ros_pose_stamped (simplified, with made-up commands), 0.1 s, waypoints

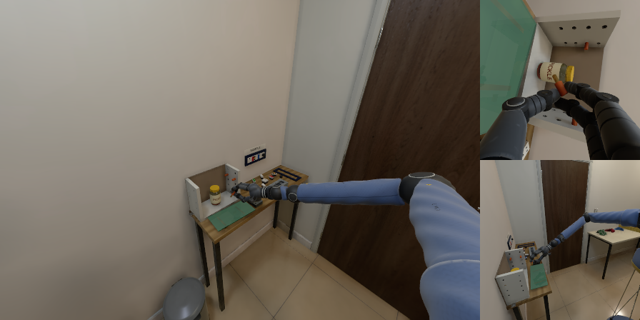R 930 -226 140, 64 70 -30, 20 22 95, 0, tips 0 -10 175, 15 16 179, -15 0 173. Base. Camera 145 -34 730, 87 -25 -42, -27 -96 0
pose: {position: {x: 0.9303, y: -0.2255, z: 0.1403}, orientation: {x: 0.291, y: 0.751, z: 0.552, w: 0.215}}
gripper: {position: 0.0000}
thumb: {thumb_x: 0.0000, thumb_y: -0.0104, thumb_z: 0.1748}
index: {index_x: 0.0152, index_y: 0.0161, index_z: 0.1788}
middle: {middle_x: -0.0152, middle_y: 0.0002, middle_z: 0.1734}
base: {forward: 0.0000, left: 0.0000, turn_left: 0.000}

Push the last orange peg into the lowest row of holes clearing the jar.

pose: {position: {x: 0.9148, y: -0.1806, z: 0.1487}, orientation: {x: 0.347, y: 0.695, z: 0.614, w: 0.142}}
thumb: {thumb_x: 0.0000, thumb_y: 0.0086, thumb_z: 0.1647}
index: {index_x: 0.0152, index_y: -0.0082, index_z: 0.1685}
middle: {middle_x: -0.0152, middle_y: -0.0074, middle_z: 0.1687}
base: {forward: 0.0004, left: 0.0000, turn_left: 0.000}
